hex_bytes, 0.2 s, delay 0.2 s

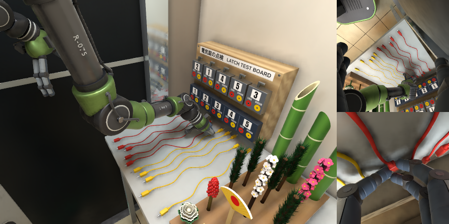R 194 572 716, 48 67 57, -51 -32 80, 1, tips 0 -10 143, 12 13 145, -12 3 145. L -344 257 573, 21 97 9, 21 -14 97, 126, tips 0 75 145, 12 -74 147, -12 -74 147. Base. Camera 1370, 0 56 83, 100 0 0

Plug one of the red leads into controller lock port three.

800800800800800800FFF800778874800855837800867851800800800800800800000800800800800800800800800800800800800
